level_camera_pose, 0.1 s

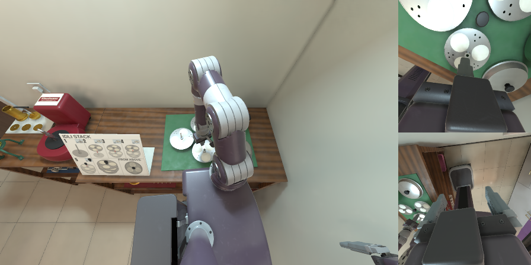R 403 477 -128, 0 100 0, 9 0 -100, 94. L 17 788 371, 0 100 1, 89 0 45, 0. Base. Head 85 60. Camera 912, 0 87 49, 100 0 0
R601619218500600500509500400094 L504697343500600501589500545000 B500500500 E500500

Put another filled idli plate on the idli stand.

L504697343500600501589500545033
